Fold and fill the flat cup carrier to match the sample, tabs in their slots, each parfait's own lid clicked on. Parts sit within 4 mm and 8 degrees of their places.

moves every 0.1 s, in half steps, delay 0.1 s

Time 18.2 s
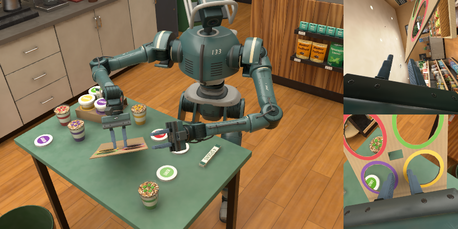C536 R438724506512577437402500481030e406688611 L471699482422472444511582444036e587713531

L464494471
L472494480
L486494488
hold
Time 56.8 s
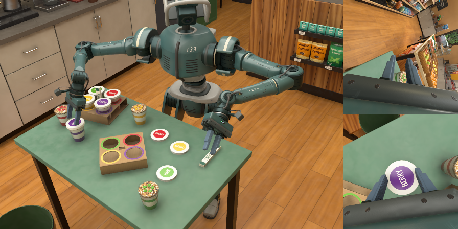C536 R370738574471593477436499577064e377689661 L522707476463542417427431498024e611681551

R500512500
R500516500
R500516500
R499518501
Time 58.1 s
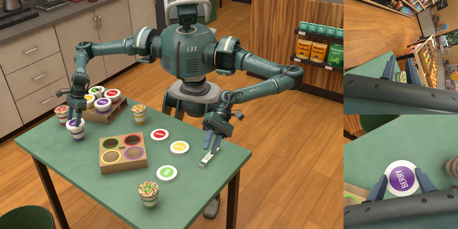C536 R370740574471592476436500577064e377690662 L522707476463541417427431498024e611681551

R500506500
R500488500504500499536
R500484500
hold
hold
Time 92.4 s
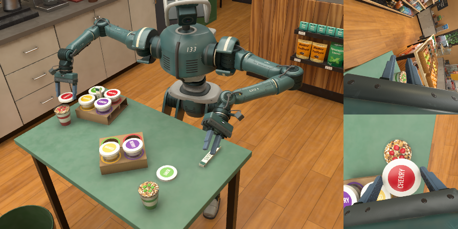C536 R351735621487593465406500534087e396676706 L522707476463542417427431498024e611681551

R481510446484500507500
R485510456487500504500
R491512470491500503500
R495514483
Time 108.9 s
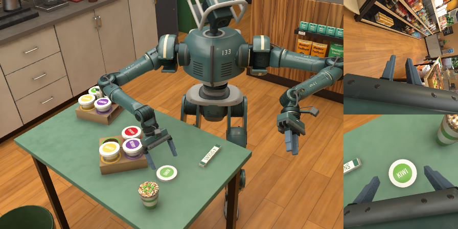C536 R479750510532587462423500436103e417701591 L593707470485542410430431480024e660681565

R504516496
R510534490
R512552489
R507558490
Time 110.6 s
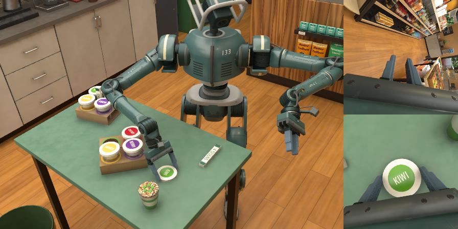C536 R481764508532587462424500435087e420707589 L593707470485542410430431480024e660681565

R488434487500510500500
R479416475500518500500e495460489
R470404465500526500500
R463406458500532500500
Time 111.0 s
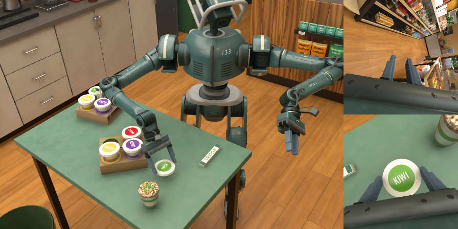C536 R479751505530586460419500441087e419702588 L593707470485542410430431480024e660681565

R459426451500534500500
R455448447500536500500
R452474447500536500500
R456490451500534500500
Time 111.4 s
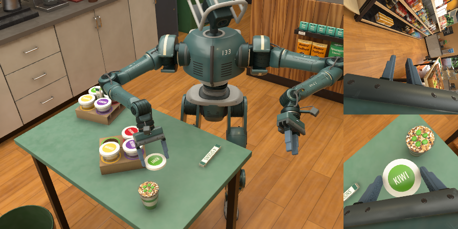C536 R470735495519587454407500463087e420695583 L593707470485542410430431480024e660681565

R466498461499526501500
R478500474499518501500
R488502487
hold
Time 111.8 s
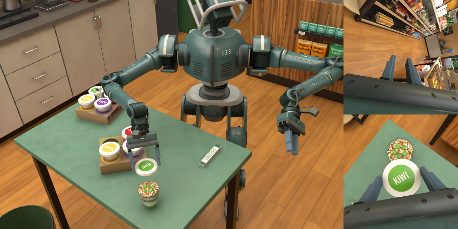C536 R463734486509587451402500482087e423694579 L593707470485542410430431480024e660681565

hold
R500500500500500500500
R501500499
R503502486496500498500
R506506472492500500500
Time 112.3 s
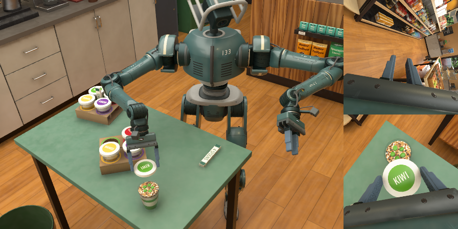C536 R462734486509587451402500483087e423694579 L593707470485542410430431480024e660681565

R508512454487500498500
R511514442483500497500
R508512442483500497500
R508508454486500497500
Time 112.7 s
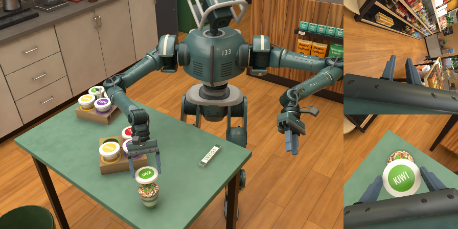C536 R464736477510582444402500483087e427697576 L593707470485542410430431480024e660681565

R506512469490500498500
R503514483
R503514489501500501500
R502510490504500502500
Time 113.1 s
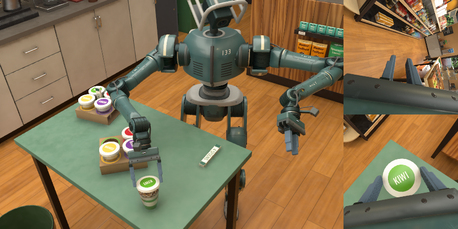C536 R465739469511578438402500483087e430699573 L593707470485542410430431480024e660681565

R502510490510500502500
R502510493516500502500
R500510497520500503500
R500510500517500503500
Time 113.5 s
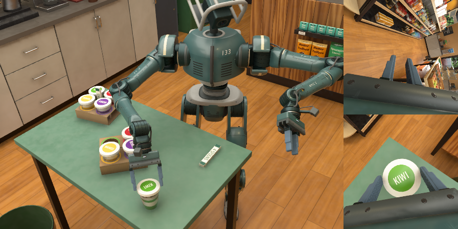C536 R465741467510582443402500483087e434699569 L593707470485542410430431480024e660681565

R500504500510500502500
hold
R500502500
hold
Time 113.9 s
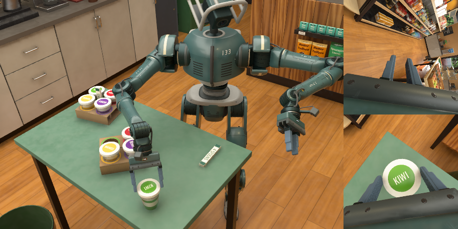C536 R465742467509586450402500483087e438697566 L593707470485542410430431480024e660681565

R500502500501500501500
hold
R500502500500500500510
hold
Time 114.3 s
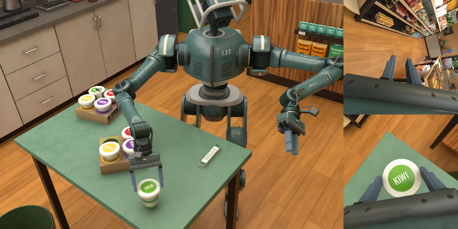C536 R466742467508587451402500482087e438697566 L593707470485542410430431480024e660681565

hold
hold
R500490500
R500474497
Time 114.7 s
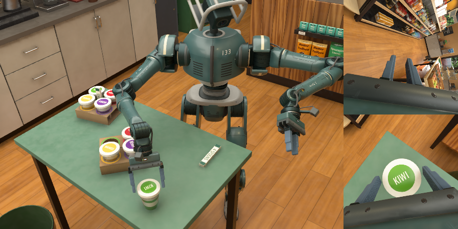C536 R466742467509586450402500483097e438697566 L593707470485542410430431480024e660681565

R502472496500500500467
R503484497
hold
hold
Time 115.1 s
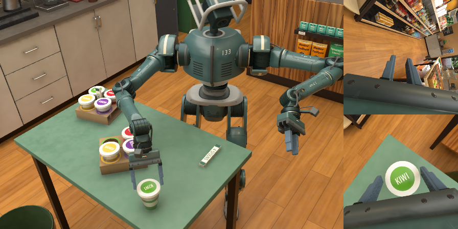C536 R466738467508586450402500483082e438695565 L593707470485542410430431480024e660681565

hold
hold
R500506500
R500514500
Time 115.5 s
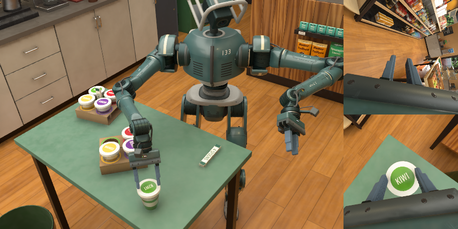C536 R466738467509586450402500483064e438695565 L593707470485542410430431480024e660681565

R500518500
R500520500
R500522500
R499530501
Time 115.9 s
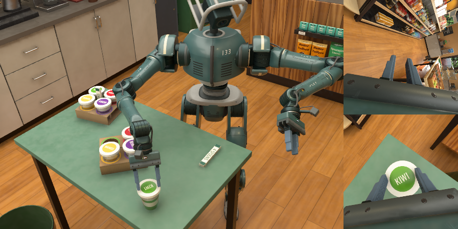C536 R466740467509586450402500483064e438696565 L593707470485541410430431480024e660681565

R499532501
hold
R500532500
hold
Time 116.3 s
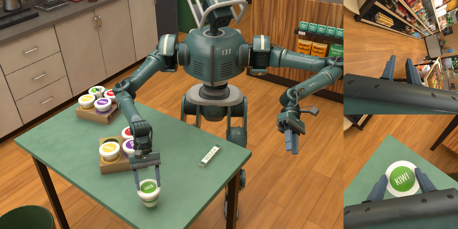C536 R466740467509585449402500483064e438697566 L593707470485541410430431480024e660681565

hold
R500518500
R500504500
R500494500
R500486500503500500536
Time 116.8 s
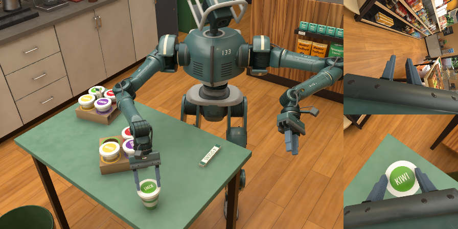C536 R466740467509586450402500483064e438696566 L593707470485542410430431480024e660681565

R500484500
hold
hold
hold
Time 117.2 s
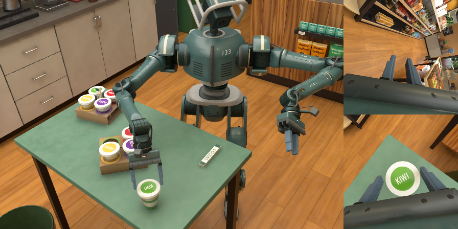C536 R466738467509587451402500483090e438695565 L593707470485542410430431480024e660681565

hold
R500502500
R499514501
R500524503
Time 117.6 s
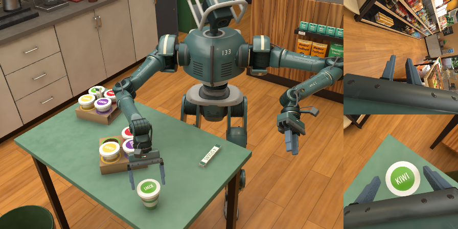C536 R466738467509587451402500483100e438695565 L593707470485542410430431480024e660681565

R500526503
R500520503
R499514501
hold
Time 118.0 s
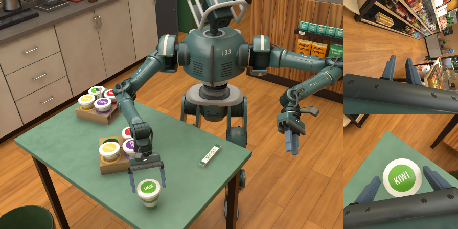C536 R466743467509587451402500483100e438697566 L593707470485542410430431480024e660681565

hold
R500500500500500500484
hold
hold
hold
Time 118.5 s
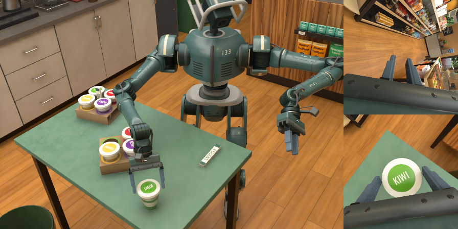C536 R466744467509587451402500483091e438698566 L593707470485542410430431480024e660681565

hold
hold
R499480501500500500496
R497458506
R482438525497494500500
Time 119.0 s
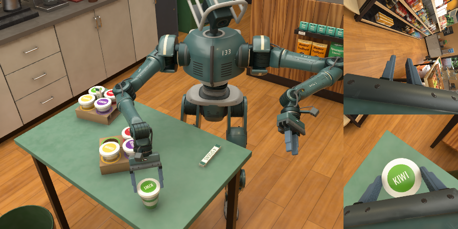C536 R465741467509587451402500483087e438697566 L593707470485542410430431480024e660681565

R468432550500488500500
R453432570500484500500
R449434577500482500500
R444438581500480500500
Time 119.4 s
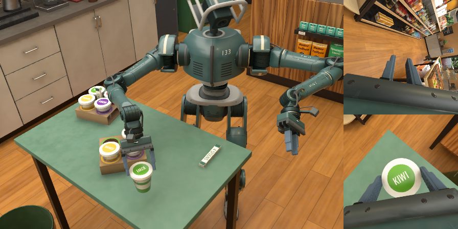C536 R458728479513587452403500474087e428693573 L593707470485542410430431480024e660681565

R446438582500480500500
R446440582500480500500
R446442582500480500500
R443448585501480499500
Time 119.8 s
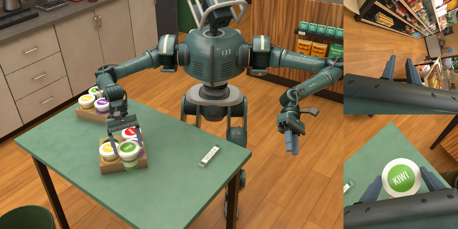C536 R446715496519587454408499460087e416689588 L593707470485542410430431480024e660681565

R441456589501480499500
R440466591500478500500
R437478593500478500500
R436488595500478500500
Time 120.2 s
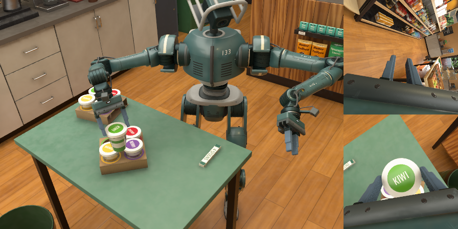C536 R434707514526587457415500447087e409686605 L593707470485542410430431480024e660681565

R437498596500478500500
R438510595500478500500
R438522592500478500500
R440536588500480500500
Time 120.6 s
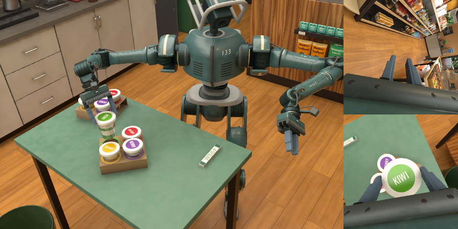C536 R420708535533586462425500434087e405684624 L593707470485542410430431480024e660681565

R443548585500480500500
R449558577501482499500
R455560565501484501500
R466548549501488501500
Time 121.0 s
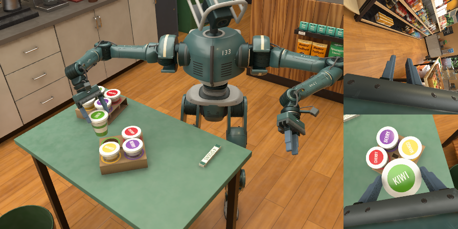C536 R409719552538586467435500424087e406681641 L593707470485542410430431480024e660681565

R478530532500492500500
R491514517
R497504506
hold
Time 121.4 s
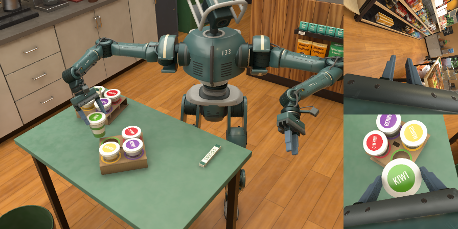C536 R405725558540586469438500421087e408679646 L593707470485542410430431480024e660681565

hold
R513498490
R529500478
R548500463
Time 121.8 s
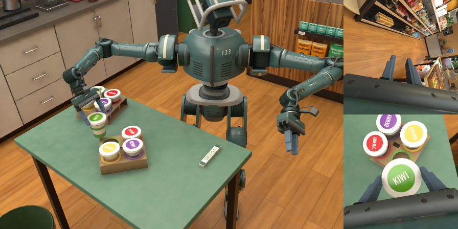C536 R406725557539587469438500421087e407679646 L593707470485542410430431480024e660681565

R556504455
R550516460
R537528473
R519536485
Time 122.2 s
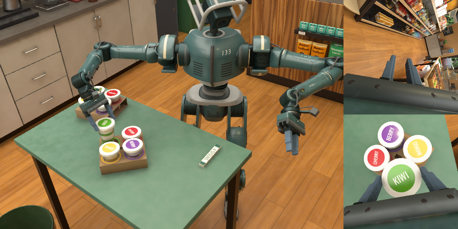C536 R417728548539587469438500421087e406681640 L593707470485542410430431480024e660681565

R506540494
R499542501
R499542501
R499536501
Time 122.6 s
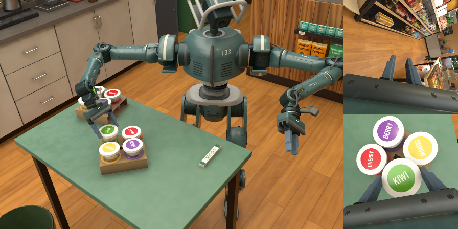C536 R418737547540586469438500421087e406683638 L593707470485542410430431480024e660681565

R500526500
R500518500
R501514501
R500508500
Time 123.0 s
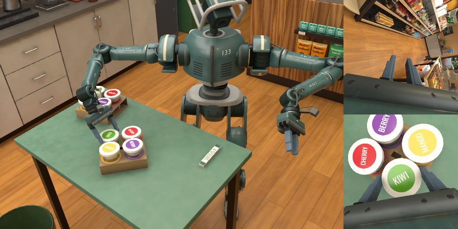C536 R418743547540586469438500421087e406683638 L593707470485542410430431480024e660681565

hold
hold
hold
R500500500
hold
hold
hold
R500498500
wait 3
R500500500500500500510
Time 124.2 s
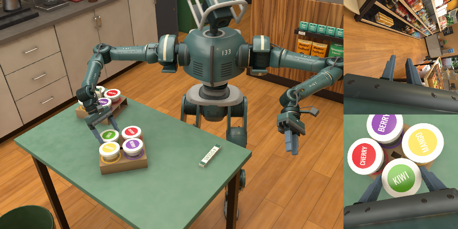C536 R418743547540586469438500421087e406683638 L593707470485542410430431480024e660681565

R500500500500500500508
hold
hold
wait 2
R500486500
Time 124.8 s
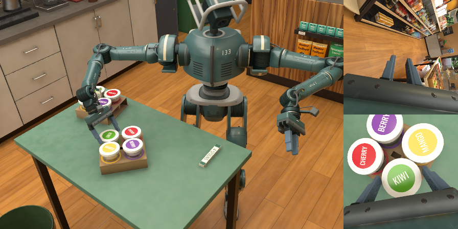C536 R418743547540586469438500421095e406683638 L593707470485542410430431480024e660681565

R506470500501502501500
R523462495507510502500
R544464488516518502500
R561474483521524502500
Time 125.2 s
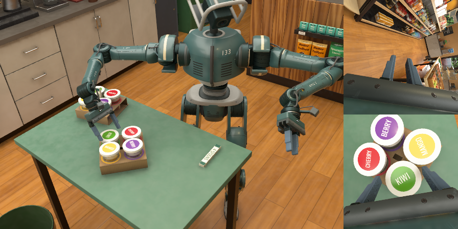C536 R420737547538587470436501423095e406683638 L593707470485542410430431480024e660681565

R568484479523528503500
R571492479523528503500
R571494482523528503460
R571494482524530502460
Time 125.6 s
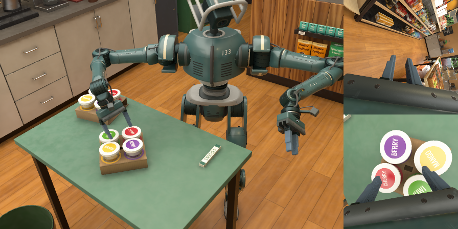C536 R434733543531592478423511438095e405686629 L593707470485542410430431480024e660681565

R571496482524530502460
R571500482524530502500
R573500480523528503500
R573500480523528503500e522510418
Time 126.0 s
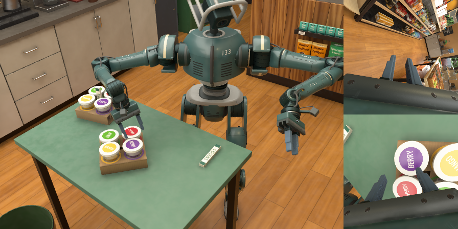C536 R449733539525596488411518458063e407691614 L593707470485542410430431480024e660681565

R573500480524530502500
R573502483524530502500
R573506483523528503500
R573510483523528503500
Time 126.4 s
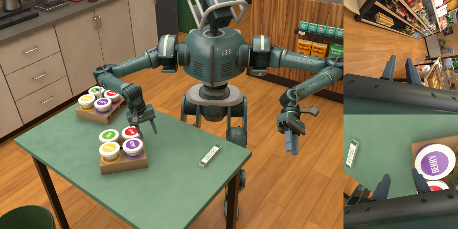C536 R465733535522598500404522482050e413694596 L593707470485542410430431480024e660681565

R574514482524530502500
R574518482524530502500
R574522482523528503500
R574524482523528503500
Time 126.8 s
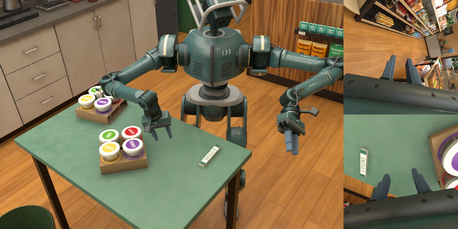C536 R481736531521597513402520506050e422696581 L593707470485542410430431480024e660681565

R573526483523528503500
R571526482523530503500
R574526482521530502500
R575526481523528501500
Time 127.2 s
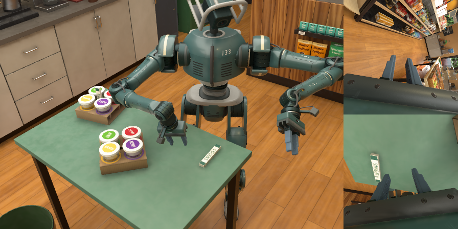C536 R496741527522594525406514530050e435699569 L593707470485542410430431480024e660681565

R574526482524528502500
R570524483523526503500
R564520483518524502500
R548516487513520502500
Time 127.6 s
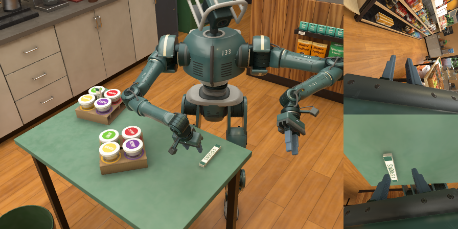C536 R512746523527589537414505550050e449702560 L593707470485542410430431480024e660681565

R533512494510512502500
R517506498504506502500
R504502499500502500500
hold
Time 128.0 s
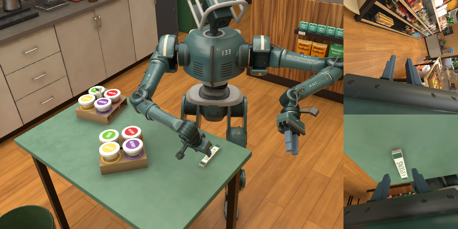C536 R520749522529587541419500559050e457704557 L593707470485542410430431480024e660681565

hold
R503518503
R504538504
R504554504
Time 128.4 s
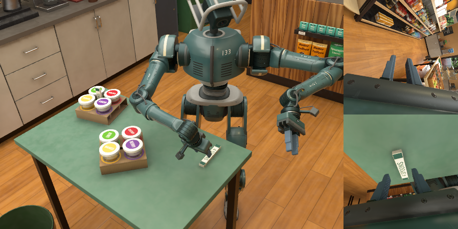C536 R520750522530587540419500559050e456704558 L593707470485542410430431480024e660681565

R504558504
R503548503
R500532500
R499516499
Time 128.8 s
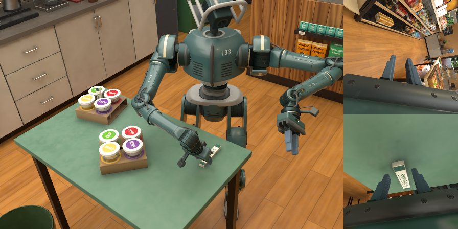C536 R521762523530587540419500559050e458709559 L593707470485542410430431480024e660681565

R500506500
hold
R500500500500500500473
hold
